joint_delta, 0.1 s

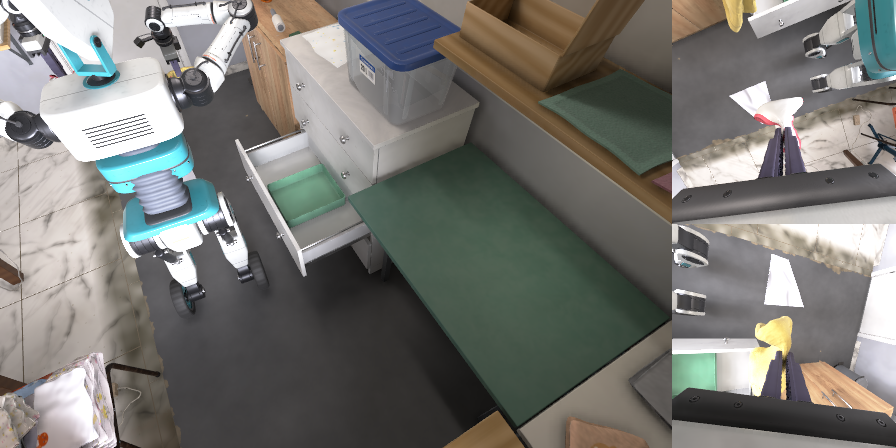R joints 116 49 -101 123 90 -82 -19, 449 -180 627, 34 1 -94, 94 4 34, 7. L joints 125 43 -97 103 119 -101 -34, 405 192 725, 1 0 -100, -100 10 -1, 5. Torso joints 297. Base. Camera -1075 -280 1452, 55 -19 -81, -38 -92 -4

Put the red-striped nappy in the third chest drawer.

R500502500501499500500498 L499498500498500500498495 B504500470
